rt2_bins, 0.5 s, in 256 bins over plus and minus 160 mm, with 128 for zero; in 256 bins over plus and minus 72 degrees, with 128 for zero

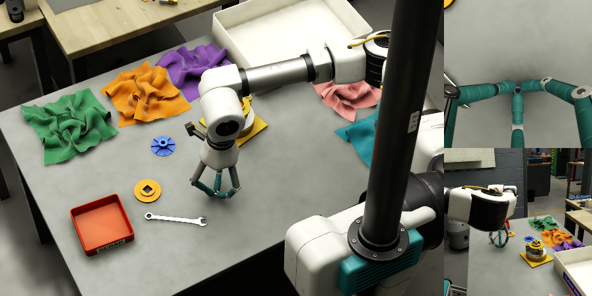R 478 22 18, 0 0 -100, -10 -100 0, 6, tips 0 -9 199, 8 5 199, -9 5 199. Base. Camera -283 482 1468, 49 -30 -82, -45 -89 6

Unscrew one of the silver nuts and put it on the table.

0 128 128 125 128 128 128 255 128 128 128 128 128 128 129 128 127 128 128 128
